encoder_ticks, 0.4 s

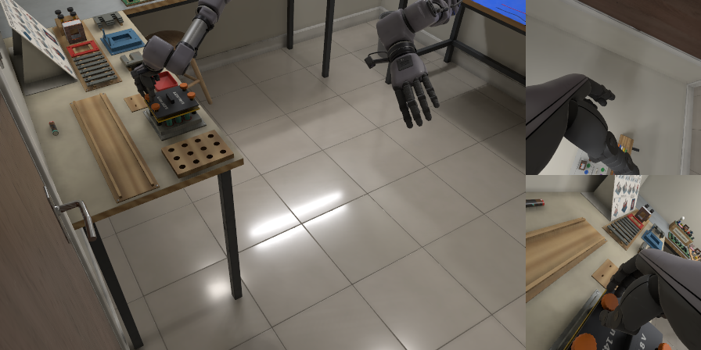R joints -1 15 72 -16 -91 122, 309 -497 901, 0 1 -100, -53 -85 0, 30, tips 15 24 124, 22 69 125, 5 69 125, -11 40 66, -27 37 59. L joints -10 20 122 159 57 -169, 480 332 1119, 34 53 -78, -92 2 -39, 96, tips 15 12 123, 26 -105 124, 5 -106 125, -16 -106 122, -40 -102 103. Torso joints 699. Base. Camera 1427 305 1778, -68 -25 -69, -32 95 -2
2035,2224,2871,1867,1017,3435,30,15,24,124,22,69,125,5,69,125,-11,40,66,-27,37,59,1935,2273,3437,3854,2691,121,96,15,12,123,26,-105,124,5,-106,125,-16,-106,122,-40,-102,103,699,0,0,2048

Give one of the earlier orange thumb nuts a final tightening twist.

2037,2223,2864,1866,1021,3440,27,15,26,124,22,66,125,5,66,125,-12,41,66,-27,37,59,1935,2273,3437,3853,2691,121,96,15,12,123,26,-105,124,5,-106,125,-16,-106,122,-40,-102,103,699,0,0,2048
